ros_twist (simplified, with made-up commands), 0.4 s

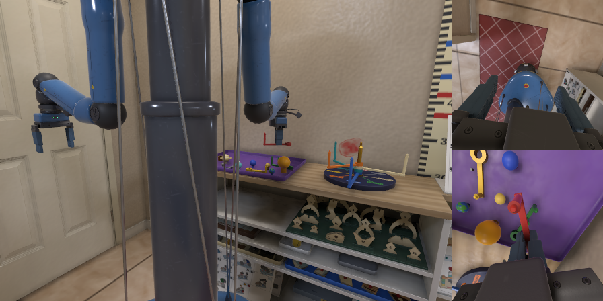R 414 -454 124, 1 0 -100, 99 -13 1, 9. L 280 451 165, 2 2 -100, 76 -65 0, 94. Base. Camera -702 -29 339, 97 -15 -21, -15 -99 -1

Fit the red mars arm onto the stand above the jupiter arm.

right_twist: {linear: {x: -0.156, y: -0.229, z: 0.064}, angular: {x: 0.01, y: -0.01, z: -1.75}}
right_gripper: {position: 0.000}
left_twist: {linear: {x: 0.000, y: 0.000, z: 0.000}, angular: {x: 0.00, y: 0.00, z: 0.00}}
left_gripper: {position: 0.094}
cmd_vel: {linear: {x: 0.000, y: 0.000}, angular: {z: 0.000}}
